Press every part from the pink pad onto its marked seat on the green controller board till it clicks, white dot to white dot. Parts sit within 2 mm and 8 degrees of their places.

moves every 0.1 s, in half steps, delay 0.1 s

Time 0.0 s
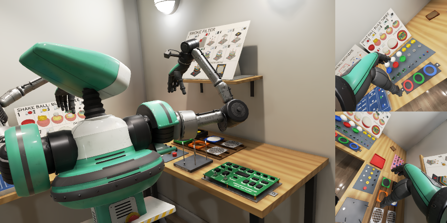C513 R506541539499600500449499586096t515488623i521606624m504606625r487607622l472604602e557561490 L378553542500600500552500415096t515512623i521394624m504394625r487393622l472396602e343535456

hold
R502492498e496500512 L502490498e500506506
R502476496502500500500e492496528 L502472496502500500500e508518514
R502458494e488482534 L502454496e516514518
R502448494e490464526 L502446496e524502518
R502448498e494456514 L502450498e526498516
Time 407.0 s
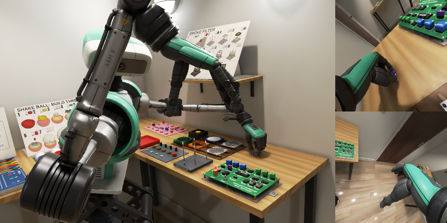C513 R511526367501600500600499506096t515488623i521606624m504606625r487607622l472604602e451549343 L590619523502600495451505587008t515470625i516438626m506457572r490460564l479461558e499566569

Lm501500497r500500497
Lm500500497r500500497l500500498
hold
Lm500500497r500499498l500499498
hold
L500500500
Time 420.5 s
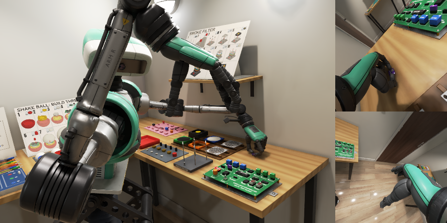C513 R511526367501600500600499506096t515488623i521606624m504606625r487607622l472604602e451549343 L589622524501600497458503591007t518469606i518439608m506456567r490460560l479461554e501566567

L500494500
L500488500
L500478500t499497498m500499499r499499499l500499499
L498468500
L498452498
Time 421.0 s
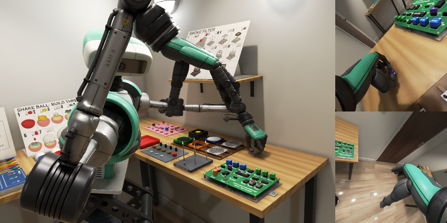C513 R512526367501600500600499506096t515488623i521606624m504606625r487607622l472604602e451549343 L590619524501600497458503591006t518469607i518440609m506456564r490459558l479459553e501565567

L494440492500498500500
L476448472502492500500
L456466450502486502500
L444480432500484502500e476490532
L442486422500486500500e482490524
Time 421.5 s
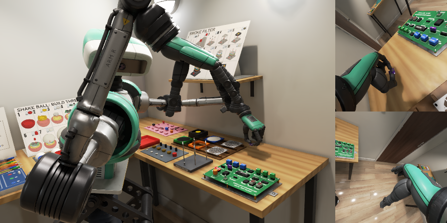C513 R511526367501600500600499506096t515488623i521606624m504606625r487607622l472604602e451549343 L583606516501600499451502587007t518469607i518439609m506455564r490458557l478459552e497561574

L442484420500490500500e490492514
L442478422498492502500e496490506
L436474426498492502500
L428474428500490502500
L422486426500488502500
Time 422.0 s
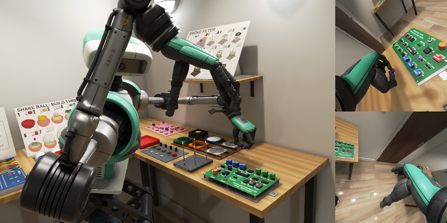C513 R512526367501600500600499506096t515488623i521606624m504606625r487607622l472604602e451549343 L566601495501600498443502582007t518469607i518440609m506455564r490458557l478459552e495558577

L420498422500488502500
L426514422500490502500
L438530428500492500500
L462542454500494500500
L482548480e504518490
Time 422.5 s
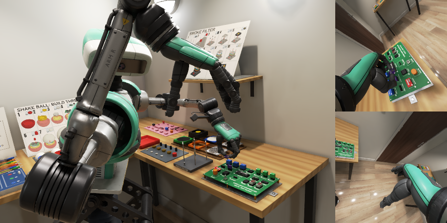C513 R511526367501600500600499506096t515488623i521606624m504606625r487607622l472604602e451549343 L547604475501600499436501577007t518469607i518440609m506455564r490458557l478459552e498562572

L494540494e500512498
L498528500
L500514500
hold
L500500500
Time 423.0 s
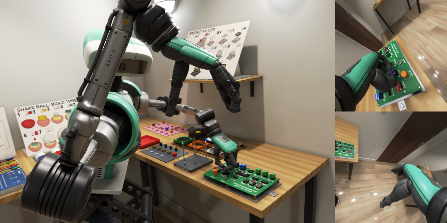C513 R511526367501600500600499506096t515488623i521606624m504606625r487607622l472604602e451549343 L546612474501600499435501576007t518469607i518440609m506455564r490458557l478459552e498564572

hold
hold
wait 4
L502502500500512494500
L502504500500522490500
L500504500500516494500
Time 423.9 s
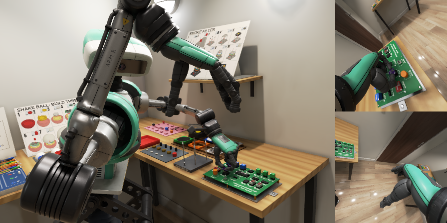C513 R511526367501600500600499506096t515488623i521606624m504606625r487607622l472604602e451549343 L546613474502600499438502578007t518469607i518440609m506455564r490458557l478459552e498564572

L500504500
L500504500
L500506500
L498506502
L498506502
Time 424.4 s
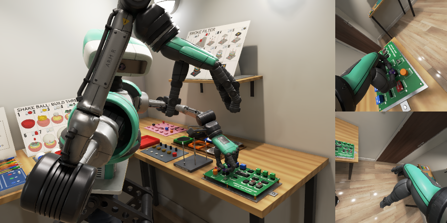C513 R511526367501600500600499506096t515488623i521606624m504606625r487607622l472604602e451549343 L546614474505600499444504583007t518469607i518439609m506455564r490458557l478459552e497564573

hold
L500506500
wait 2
L500502500
L500500500
hold
Lt499498499i501504497r500499500
Lt500499499i500502499r500499500
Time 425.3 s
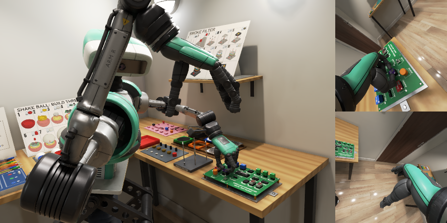C513 R511526367501600500600499506096t515488623i521606624m504606625r487607622l472604602e451549343 L546614474505600499444504583007t518469607i518439609m506455564r490458557l478459552e497564573

L500500500t500501500i500499500r500501500
Lt500502500r500501500
Lt500503500i500497500
Lt500503500i500497500
Lt500504500i500497500
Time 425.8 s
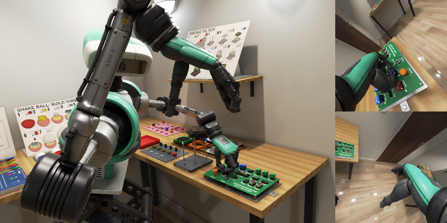C513 R511526367501600500600499506096t515488623i521606624m504606625r487607622l472604602e451549343 L546614474505600499444504583010t518471607i518437609m506455564r490459558l478459552e497564573

hold
Lt499504500i499497500
Lt499506500i499494499m500501505r500501504l501502502
Lt499505500i499495499m500500506l501502503
Lt499504500m500500506l500501506
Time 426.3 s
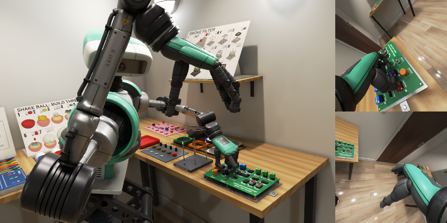C513 R511526367501600500600499506096t515488623i521606624m504606625r487607622l472604602e451549343 L546614474505600499444504583018t517477607i518432608m506456565r490459559l479459553e497564573

Lt499501500m500500505r500500502
Lm500501504r500500502
Lt500499500r500500502
Lr500500502l501500501
Lt500498500m500500501r500500502
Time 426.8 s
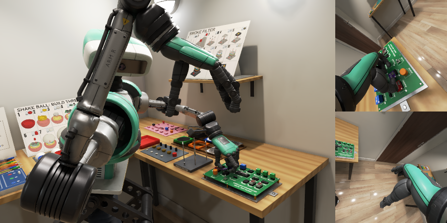C513 R511526367501600500600499506096t515488623i521606624m504606625r487607622l472604602e451549343 L546614474505600499444504583021t516480607i517430608m506457574r490460564l479461559e497564573

Lr500500502
L500498500t500498499
L500496500
hold
L498496500
Lt500501500i500502500
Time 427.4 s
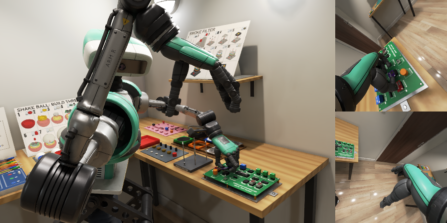C513 R511526367501600500600499506096t515488623i521606624m504606625r487607622l472604602e451549343 L546614474505600499444504583019t516477606i517430608m506457574r490460566l479461559e497564573

L500498500t501498500i500503499m500500499
Lt500496500i500504499m500500497r500500497l500500497
L500498498t500496500
Lt500497500m500500497r500500497
Li500502500m500500497r500500497l500500498
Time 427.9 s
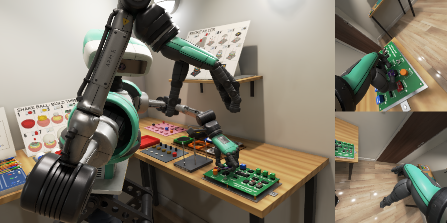C513 R511526367501600500600499506096t515488623i521606624m504606625r487607622l472604602e451549343 L546613474505600499444504583014t516474606i517433607m506457572r490460563l479460557e498564573

L500500498t500498500m500500497l501499498
Li500502500m500500497r500499497l501499498
L498500498t501497499i501503499m500500497l500499498
Lt501497499m500500497r500499498l500500498
Li500503500m500499498l500500498
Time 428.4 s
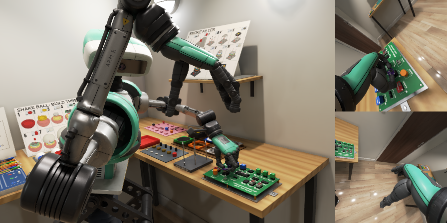C513 R511526367501600500600499506096t515488623i521606624m504606625r487607622l472604602e451549343 L546613473505600499444504583009t517471606i518436607m506457567r490459559l479459554e498564572

Lt500498500i500502500r500499499
Lt500501501i499498502m500500509r500501507l500501506
Lm500502508
Lm500500506l500501505
hold
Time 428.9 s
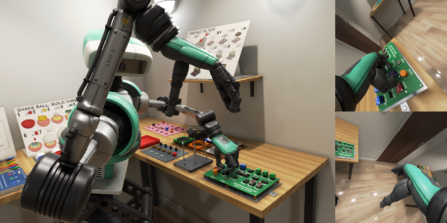C513 R511526367501600500600499506096t515488623i521606624m504606625r487607622l472604602e451549343 L546613473505600499444504583008t517470606i518436608m506457573r490460565l479461558e498564572

Lm500499501r500500501l500500501
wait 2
L500494500
L500490500
L500488500500506500500
L500490502500512500500t500497500i500503499
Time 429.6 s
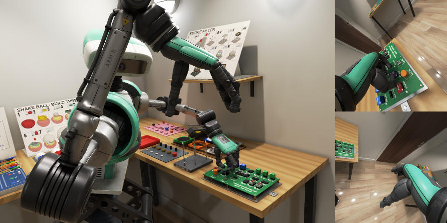C513 R511526367501600500600499506096t515488623i521606624m504606625r487607622l472604602e451549343 L546612473505600499444504583009t517470606i517436608m506456574r490460566l478461559e498564572

L500494504498522500500t500495500i501506499
L500500504498530502500
L500500504498532502500i500505500
L500500502498534502500i500503500
L500500502498534502500t500499500e504498494
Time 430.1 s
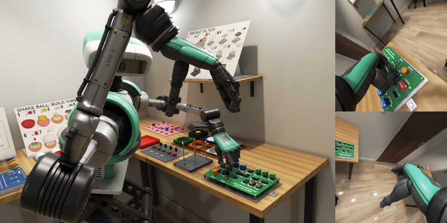C513 R511526367501600500600499506096t515488623i521606624m504606625r487607622l472604602e451549343 L546611474504600497463504593001t517466606i518442608m506456574r490460566l478461559e498563573

L500500502496534502500t500498500i500501500
L498498502496532502500t500501500
L498500502498530502500t501498499i501504499m500500499r500500499l501500499
L500500502498524500500t500501500i500501500m500500501r499500500l501500500
L500500502498518500500t500498499i500502499m499500500r500500499
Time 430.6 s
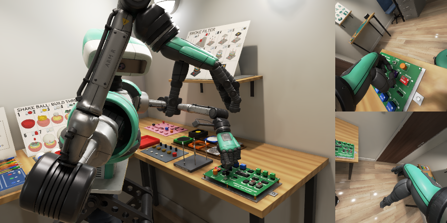C513 R511526367501600500600499506096t515488623i521606624m504606625r487607622l472604602e451549343 L546611474500600493495507600000t518464606i519445607m506456573r490460566l479461559e499564570

L500502502500510500500t500499501i500498501m500500501r500500501
L500504500t500499500i500501500
L500506500t500499501i500499501
L500504500
L500504500
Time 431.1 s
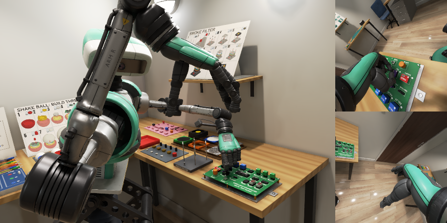C513 R511526367501600500600499506096t515488623i521606624m504606625r487607622l472604602e451549343 L546612474500600493501507600000t518463606i519445608m506457574r490460566l479461559e500565569

hold
L500502500
L500502498
L500504498
L500504500
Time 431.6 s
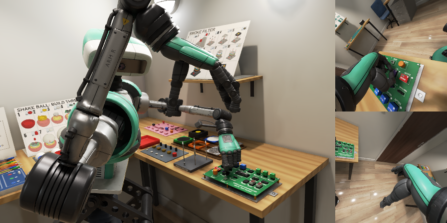C513 R511526367501600500600499506096t515488623i521606624m504606625r487607622l472604602e451549343 L546613474500600493501507600000t518462607i519444608m506456574r490460566l479461559e500566569

L500502500
L500502500
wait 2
L500498500i499499500
L500496500
L498494502
hold
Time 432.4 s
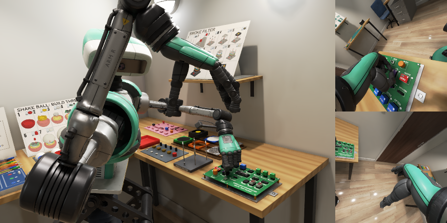C513 R512526367501600500600499506096t515488623i521606624m504606625r487607622l472604602e451549343 L546613474500600493501507600000t518462607i519444608m507456574r490460566l479461559e500566569

L498498504
L498500504
L498502502
L498502500
L498504500
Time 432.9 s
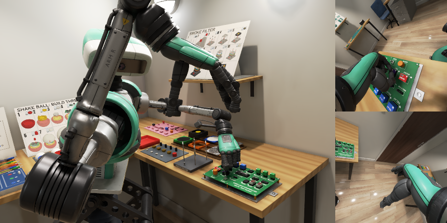C513 R511526367501600500600499506096t515488623i521606624m504606625r487607622l472604602e451549343 L545613475500600493501507600000t518462607i519444608m507456574r490460566l479461559e499566569

L500504500
hold
L502502498
hold
L502502498i500500501
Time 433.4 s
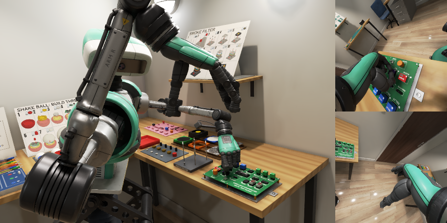C513 R511526367501600500600499506096t515488623i521606624m504606625r487607622l472604602e451549343 L545614474500600493501507600000t518462607i519444607m507456574r490460566l479461559e499566569

L502502498
L502504498i500499501
L502504498
Li499498502
hold
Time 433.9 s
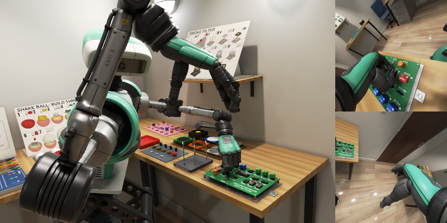C513 R511526367501600500600499506096t515488623i521606624m504606625r487607622l472604602e451549343 L546614474500600493501507600000t518462607i519446607m507456574r490460566l479461559e500566569

Li499497503
hold
Li499497503
hold
L500504502
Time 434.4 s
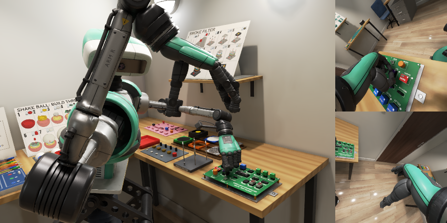C513 R511526367501600500600499506096t515488623i521606624m504606625r487607622l472604602e451549343 L546614474500600493501507600000t518462607i519445607m507456574r490460566l479461559e500566568

Li499496502
L498506504
hold
L498504504
L496504504i499498502
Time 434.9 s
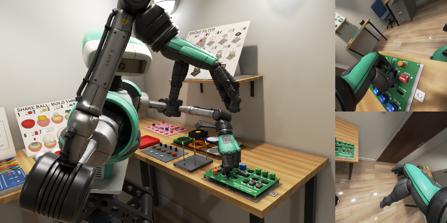C513 R511526367501600500600499506096t515488623i521606624m504606625r487607622l472604602e451549343 L546614474500600493501507600000t518462607i518443608m507456574r490460566l479461559e499566569

hold
hold
L500506500502500502500i500500502
hold
L500506500504500504500i500500502e508492494
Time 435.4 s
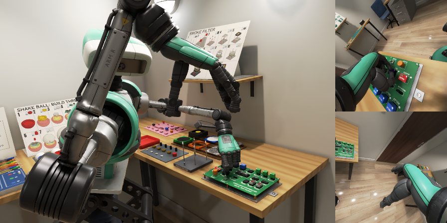C513 R511526367501600500600499506096t515488623i521606624m504606625r487607622l472604602e451549343 L545614474500600493501507600000t518462607i518443608m507456574r490460566l479461559e500566569

L502508498506500504500
L502508498506500504500i500500501
hold
L502506500504500502500
Li499499502
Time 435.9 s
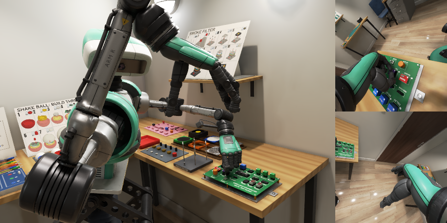C513 R511526367501600500600499506096t515488623i521606624m504606625r487607622l472604602e451549343 L546614474497600496501504600000t518462607i519444608m507456574r490460566l479461559e502564567

L500506502
L500506502500500500500i499498502
hold
hold
L500508502
L500510504
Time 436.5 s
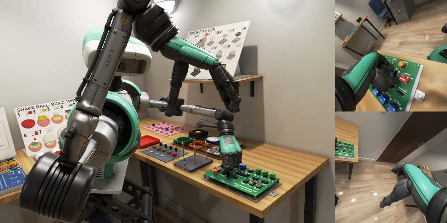C513 R511526367501600500600499506096t515488623i521606624m504606625r487607622l472604602e451549343 L546614474497600497501503600000t518462607i519445608m507456574r490460566l479461559e502564567

L500512504i499497502
L500514504
L500516504
L500518504
hold
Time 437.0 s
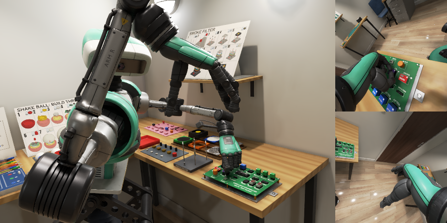C513 R511526367501600500600499506096t515488623i521606624m504606625r487607622l472604602e451549343 L545614474497600497501503600000t518462606i519444607m507456574r490460566l479461559e501565567

hold
L502518502t499501501i499498503
L500518502
L500518504
L500518504t499501501
